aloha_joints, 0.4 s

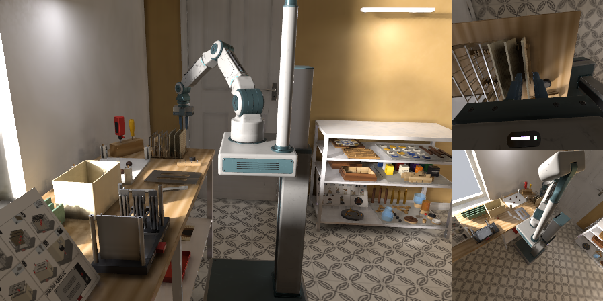R joints 69 54 26 82 -27 51 -123, 421 -482 162, 0 0 -100, -100 3 0, 20. Torso joints 598. Base. Camera 75 1491 623, 5 -96 -29, -100 -6 1
[1.205, 0.946, 0.452, 1.424, -0.480, 0.883, -2.152, 0.18, 0.598, 0.000, 0.000, 0.000]

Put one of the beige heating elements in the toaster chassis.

[1.187, 0.994, 0.434, 1.411, -0.495, 0.844, -2.138, 0.18, 0.598, 0.000, 0.000, 0.000]
